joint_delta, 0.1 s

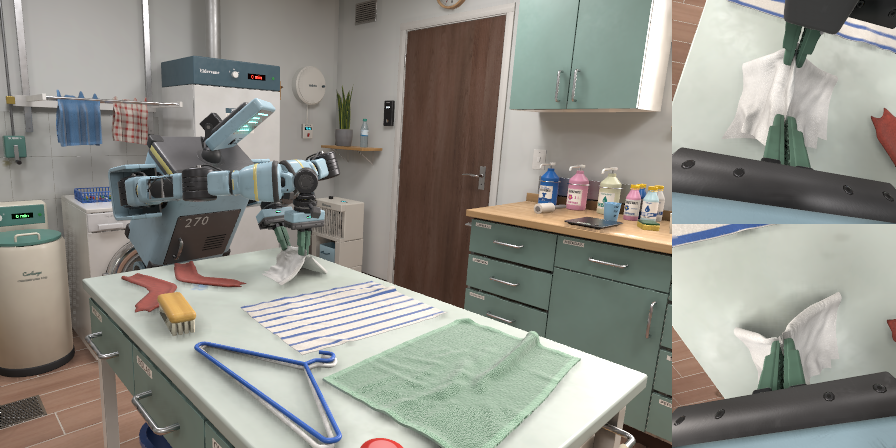R joints 132 -1 -95 44 -78 95 -125, 632 -16 941, -3 0 -100, -17 -99 1, 3. L joints 139 16 -101 109 67 -76 88, 542 -4 938, 58 -8 -81, -16 -99 -2, 2. Torso joints 338. Base. Camera 1631 -963 1300, -66 72 -20, 73 68 3

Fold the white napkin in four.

R515507510501509515512503 L515506521499524495471498 B500500500
